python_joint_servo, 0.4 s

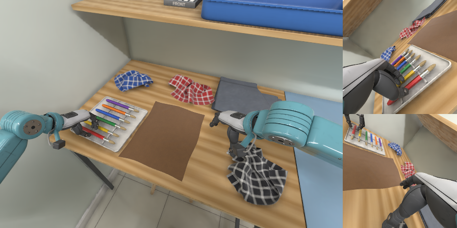R joints 64 44 -67 128 42 -77 49, 450 -110 902, 0 0 -100, 88 47 0, 96, tips 15 -12 123, 21 106 124, 4 106 125. L joints -1 44 10 114 51 -61 -7, 460 377 824, 12 -3 -99, -95 28 -12, 20, tips 15 -29 125, 21 -64 126, 4 -65 125. Torso joints 271. Base. Head 9 49. Camera 160 12 1323, 65 10 -75, 15 -99 0
right.servo_j([1.121, 0.776, -1.167, 2.241, 0.725, -1.353, 0.852])
right.gripper.move(0.096)
right.move_thumb(0.015, -0.012, 0.123)
right.move_index(0.021, 0.106, 0.124)
right.move_middle(0.004, 0.106, 0.125)
left.servo_j([-0.010, 0.767, 0.177, 1.990, 0.897, -1.062, -0.120])
left.gripper.move(0.020)
left.move_thumb(0.015, -0.029, 0.125)
left.move_index(0.021, -0.064, 0.126)
left.move_middle(0.004, -0.065, 0.125)
torso.move(0.271)
base.move(0.000, 0.000, 0.000)
head.move(0.151, 0.851)

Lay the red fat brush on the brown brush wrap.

left.servo_j([-0.013, 0.759, 0.169, 1.980, 0.889, -1.050, -0.128])
left.gripper.move(0.021)
